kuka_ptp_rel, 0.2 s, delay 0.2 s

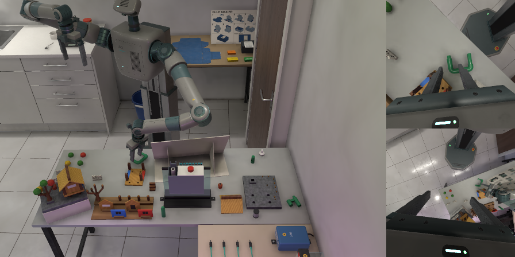R joints 129 34 -88 114 -50 97 -96, 425 -120 584, 0 0 -100, 0 100 0, 128. L joints 52 55 -81 118 -111 68 -37, 452 225 58, -3 -25 -97, -99 14 0, 50. Torso joints 810. Base. Camera 1568 1302 1491, -66 -40 -63, -51 86 -2

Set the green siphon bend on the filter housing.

L: PTP_REL {A1 -0.49, A2 -0.43, A3 -0.11, A4 -0.69, A5 -0.51, A6 -0.47, A7 0.31}
